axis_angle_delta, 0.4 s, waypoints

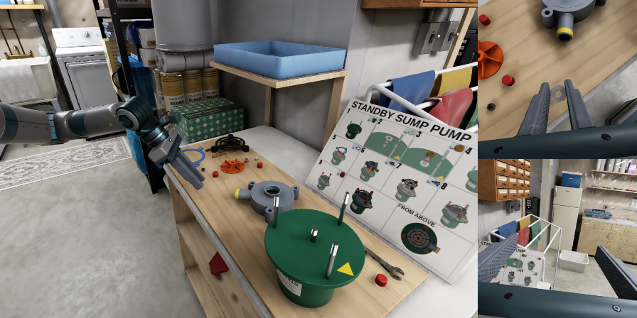R 520 -380 537, 98 19 -7, 18 -98 -3, 128. L 509 299 58, 48 -29 -83, -51 -86 0, 25. Base. Camera 298 -293 491, 44 74 -50, 86 -52 -1

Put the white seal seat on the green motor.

right position: 0.1 -0.1 0.0
left position: 4.6 -14.3 8.4; rotation: 0.11 0.18 -0.98 0.8; gripper: 0.0
base: 0.0 0.0 0.0
